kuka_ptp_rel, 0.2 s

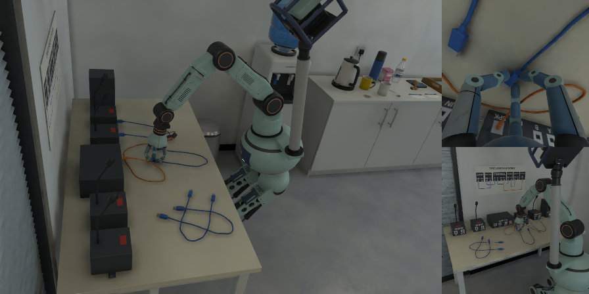R joints -7 35 97 -8 32 -68, 520 54 768, 11 -4 -99, 15 99 -2, 21, tips 0 -20 145, 15 9 144, -15 9 144. Torso joints 190. Base. Camera 824 1492 1821, -34 -77 -54, -94 31 14

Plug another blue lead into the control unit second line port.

PTP_REL {A1 0.04, A2 0.36, A3 -0.22, A4 0.05, A5 0.00, A6 -0.06}
GRIP(20.7)
SET_thumb({thumb_x 0.0, thumb_y 1.0, thumb_z -1.1})
SET_middle({middle_x 0.8, middle_y -1.0, middle_z -0.4})
